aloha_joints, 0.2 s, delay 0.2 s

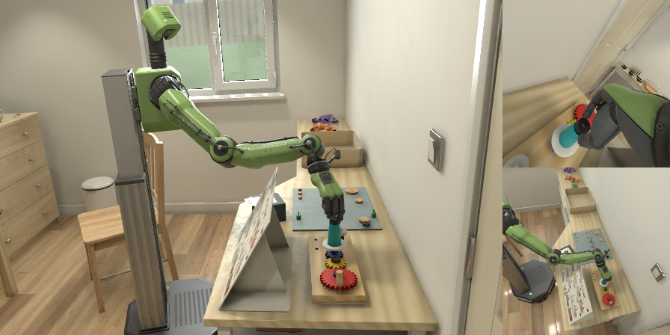R joints 39 44 54 -79 61, 525 -649 170, 2 -4 -100, 9 -100 4, 18, tips 11 23 124, 19 67 125, 6 45 69, -11 41 61. Torso joints 744. Base. Camera 119 -1747 737, 14 94 -32, 98 -17 -6
[0.678, 0.770, 0.939, -1.386, 1.064, 0.19, 0.011, 0.023, 0.124, 0.019, 0.067, 0.125, 0.006, 0.045, 0.069, -0.011, 0.041, 0.061, 0.744, 0.000, 0.000, 0.000]

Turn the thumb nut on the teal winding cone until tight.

[0.678, 0.770, 0.940, -1.386, 1.064, 0.00, 0.004, 0.038, 0.124, 0.027, 0.053, 0.123, 0.006, 0.045, 0.068, -0.011, 0.041, 0.061, 0.744, 0.000, 0.000, 0.000]
